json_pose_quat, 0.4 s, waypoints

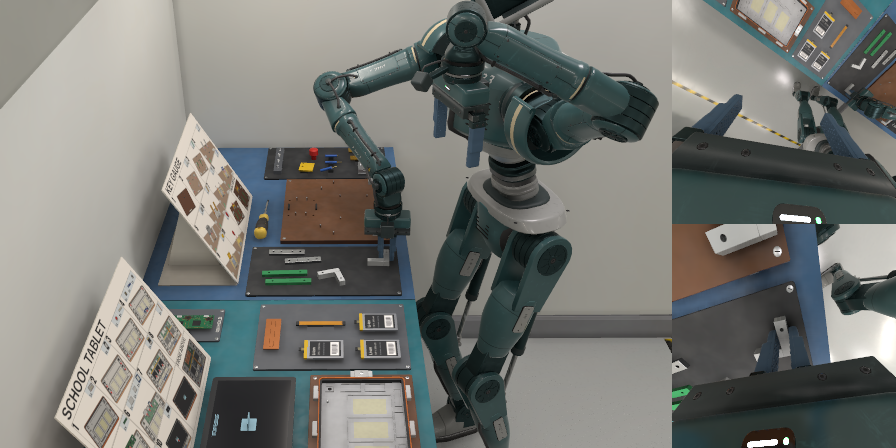R 294 -33 14, 0 0 -100, -92 39 0, 15. L 360 379 521, 0 0 -100, 0 -100 0, 110. Base. Camera 960 1428 1109, -29 -80 -53, -94 34 0
{"right": {"position": [0.294, -0.033, 0.014], "rotation": [0.001, 0.551, -0.835, -0.002], "gripper": 0.015}, "left": {"position": [0.360, 0.379, 0.521], "rotation": [0.000, 1.000, 0.000, 0.000], "gripper": 0.110}, "base": [0.000, 0.000, 0.000]}

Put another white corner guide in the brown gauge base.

{"right": {"position": [0.294, -0.033, 0.018], "gripper": 0.000}, "left": {"position": [0.359, 0.379, 0.520]}, "base": [0.000, 0.000, -0.001]}
